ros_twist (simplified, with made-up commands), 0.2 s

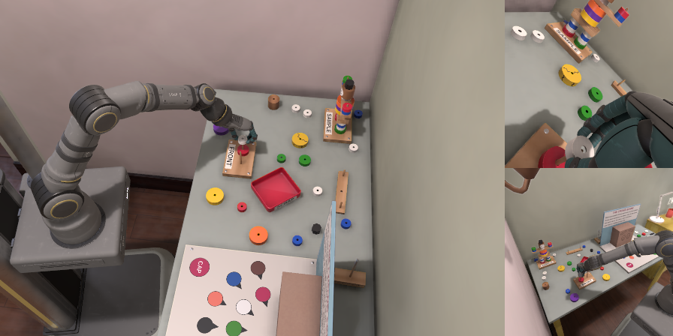R 529 239 843, 2 4 -100, 98 -20 1, 22, tips 13 21 105, 18 56 105, 3 56 105. Base. Camera 497 -635 1961, 4 56 -83, 100 -8 -1

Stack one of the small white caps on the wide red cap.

twist: {linear: {x: 0.000, y: 0.000, z: -0.087}, angular: {x: 0.00, y: 0.00, z: 0.00}}
gripper: {position: 0.007}
thumb: {thumb_x: 0.000, thumb_y: 0.000, thumb_z: 0.000}
index: {index_x: 0.000, index_y: 0.000, index_z: 0.000}
middle: {middle_x: 0.000, middle_y: 0.000, middle_z: 0.000}
cmd_vel: {linear: {x: 0.000, y: 0.000}, angular: {z: 0.00}}
